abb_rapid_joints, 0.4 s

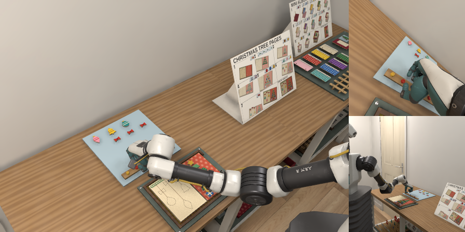R joints 34 11 63 -15 -68 42, 599 -395 28, 0 0 -100, 72 -69 0, 11, tips 17 29 106, 18 65 107, 6 44 74, -10 40 66, -21 39 59. Torso joints 365. Base. Camera 502 309 1008, -1 -71 -71, -99 -7 9
MoveAbsJ [34.1,11.0,63.0,-14.9,-67.7,42.4], vmax, fine, tool0;
g_MoveTo 10.7;
Set_thumb [17.2,28.7,106.1];
Set_index [17.5,65.0,107.5];
Set_middle [6.3,43.8,74.2];
Set_ring [-9.7,40.2,66.0];
Set_little [-21.3,38.6,59.2];
Set_torso [365.0];
Set_base [0.0,0.0,0.0];

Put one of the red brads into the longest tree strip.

MoveAbsJ [34.0,10.5,60.3,-15.7,-65.0,43.5], vmax, fine, tool0;
g_MoveTo 11.0;
Set_thumb [17.1,28.9,106.0];
Set_index [17.5,65.0,107.4];
Set_middle [6.2,44.0,73.9];
Set_ring [-9.7,40.3,66.1];
Set_little [-21.0,38.6,59.3];
